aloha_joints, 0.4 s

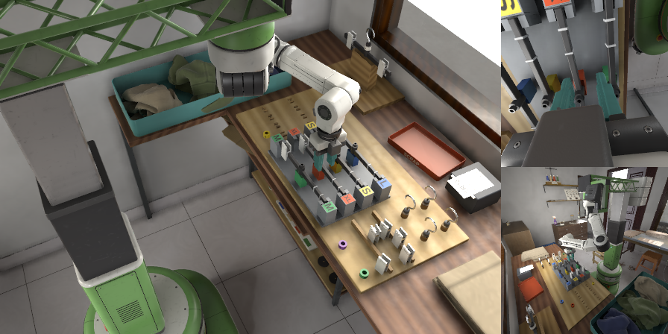R joints -67 69 116 130 -58 -85 20, 580 -17 141, 0 0 -100, -100 -1 0, 34. Torso joints 557. Base. Camera -27 -802 1223, 28 60 -75, 90 -44 -2
[-1.168, 1.209, 2.016, 2.271, -1.012, -1.490, 0.352, 0.36, 0.557, 0.000, 0.000, 0.000]

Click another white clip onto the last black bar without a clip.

[-0.839, 1.063, 1.881, 2.101, -0.983, -1.584, 0.223, 0.36, 0.557, 0.000, 0.000, 0.000]
